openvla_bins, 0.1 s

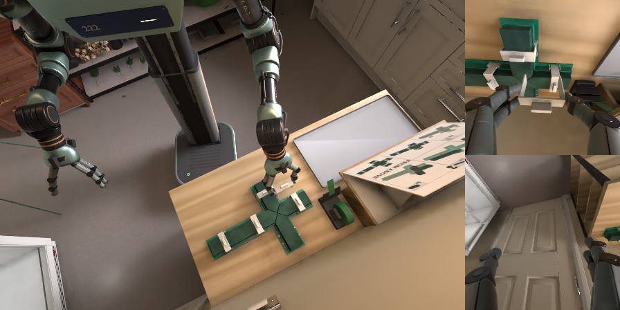R -480 99 750, 12 84 52, 98 -19 8, 126, tips 0 -75 146, 12 74 147, -12 74 147. L 174 104 819, 29 71 64, 89 -44 10, 60, tips 0 38 145, 12 -40 146, -12 -40 146. Base. Camera 943, -7 -36 -93

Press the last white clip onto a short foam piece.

128 128 128 128 128 128 255 128 128 128 128 128 128 128 128 128 130 145 123 128 128 128 92 128 128 128 128 128 128 128 128 128 128 128 128
